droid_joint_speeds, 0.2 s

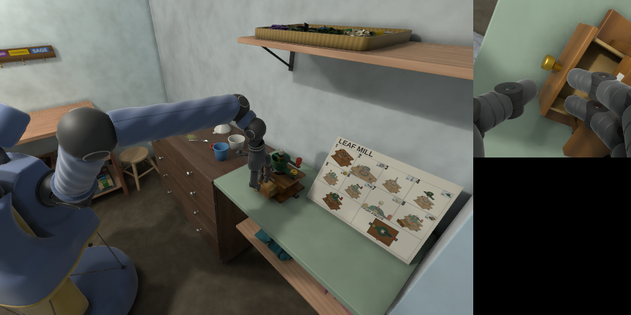R joints 28 143 -53 91 -65 41 86, 214 -986 89, 12 -10 -99, 95 -29 15, 28, tips 0 -26 176, 15 24 178, -15 25 178. Torso joints 271. Base. Camera -509 -1015 699, 82 14 -56, 16 -99 -2

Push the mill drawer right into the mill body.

[-0.28, 0.19, -0.16, 0.11, 0.39, 0.22, -1.44, 0.81, 0.000, 0.000, 0.000, 0.000, 0.000, 0.000, 0.000, 0.000, 0.000, 0.004, 0.000, 0.000, 0.00]
